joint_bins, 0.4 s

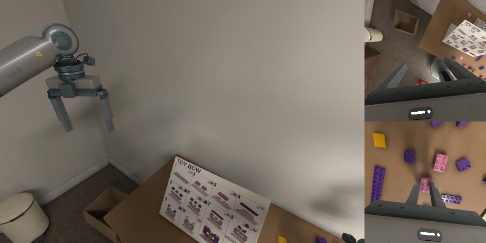R joints 54 81 -102 114 -121 51 -106, 348 -499 782, 0 0 -100, -48 -88 0, 30. L joints 98 47 -70 95 -81 115 -128, 598 311 1279, 0 0 -100, 0 -100 0, 128. Torso joints 818. Base. Camera 146 1 1568, 86 2 -50, 2 -100 0

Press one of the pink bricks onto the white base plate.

138 133 138 136 143 146 132 1 128 128 128 128 128 128 128 255 128 128 128 128
